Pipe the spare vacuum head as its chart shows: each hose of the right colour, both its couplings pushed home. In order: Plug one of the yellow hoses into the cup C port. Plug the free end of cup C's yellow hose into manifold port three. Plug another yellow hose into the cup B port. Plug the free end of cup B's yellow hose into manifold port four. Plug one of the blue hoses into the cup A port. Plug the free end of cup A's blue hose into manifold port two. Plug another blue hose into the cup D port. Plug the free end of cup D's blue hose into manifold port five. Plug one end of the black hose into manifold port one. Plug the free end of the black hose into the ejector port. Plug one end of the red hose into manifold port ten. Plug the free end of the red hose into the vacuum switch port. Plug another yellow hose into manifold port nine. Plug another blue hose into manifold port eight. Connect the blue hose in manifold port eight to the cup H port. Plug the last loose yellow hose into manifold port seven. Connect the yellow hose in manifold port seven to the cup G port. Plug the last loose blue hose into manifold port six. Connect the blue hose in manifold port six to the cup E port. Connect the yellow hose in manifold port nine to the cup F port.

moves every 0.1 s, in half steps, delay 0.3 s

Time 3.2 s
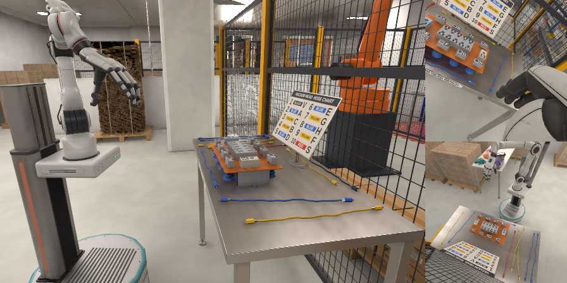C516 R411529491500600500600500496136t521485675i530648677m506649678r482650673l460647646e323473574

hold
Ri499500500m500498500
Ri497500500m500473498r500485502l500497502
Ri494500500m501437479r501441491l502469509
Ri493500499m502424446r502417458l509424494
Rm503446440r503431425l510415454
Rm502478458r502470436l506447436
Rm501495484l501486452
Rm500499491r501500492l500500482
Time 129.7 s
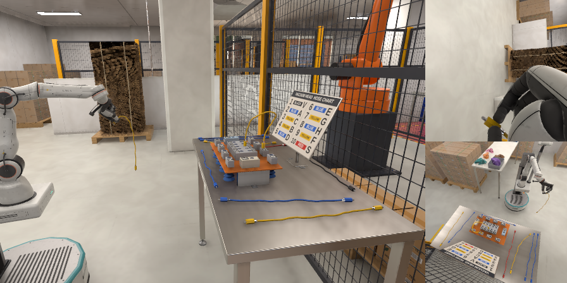C516 R340583663543575550424500565000t525552655i526580656m509565589r486561579l469560572e252530560

R499466498e500464500
R499460498e500460500
R499454498e500458500
R499446498e500458500
R499448498e500460500
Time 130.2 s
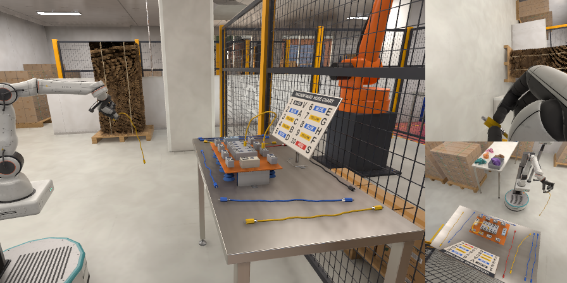C516 R340576663543575550424500565000t525552655i526580656m509565589r486561579l469560572e252523560

R499452498e500460500
R499458498e500460500
R499460498e500460500
R499458498e500460500
R499458498e500458500
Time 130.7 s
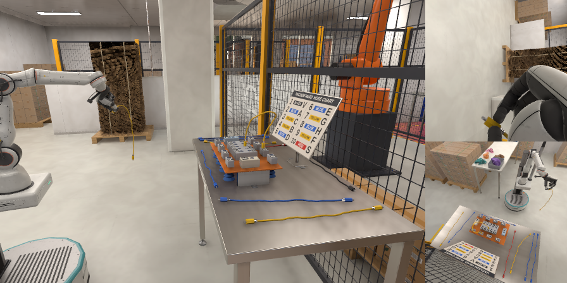C516 R340563663543575550424500565000t525552655i526580656m509565589r486561579l469560572e252512560

R499458498e500458500
R501458498e502458501
R499454498e502458501
R499458498e500460500
R499454498e500460500
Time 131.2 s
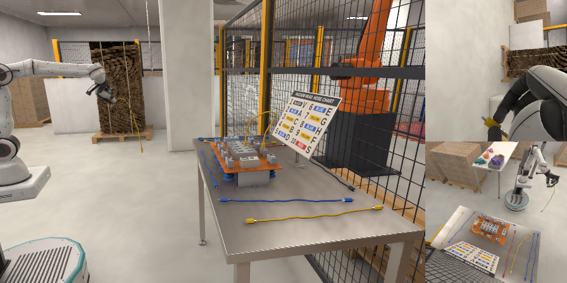C516 R340552663543575550424500565000t525552655i526580656m509565589r486561579l469560572e252501560

R499458498e500460500
R499460498e500458500
R499458498e500458500
R499454498e500458500
R499454498e500458500
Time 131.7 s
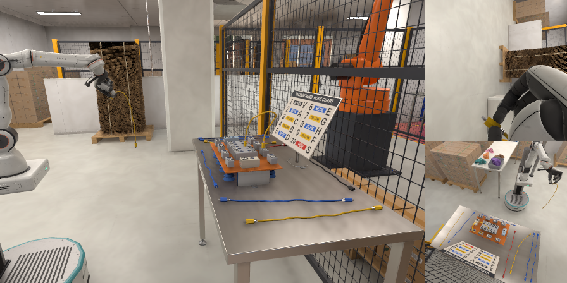C516 R340541663543575550424500565000t525552655i526580656m509565589r486561579l469560572e252490560

R499458498e500458500
R499460498e500458500
R499458498e500458500
R499456498e500458500
R499454498e500458500
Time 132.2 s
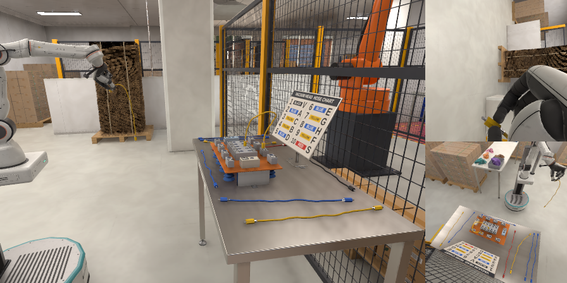C516 R340530663543575550424500565000t525552655i526580656m509565589r486561579l469560572e252478560

R499456498e500458500
R499458498e500460500
R499462498e500460500
R499468498t503513492i501492497e500460500
R499476496e500466500
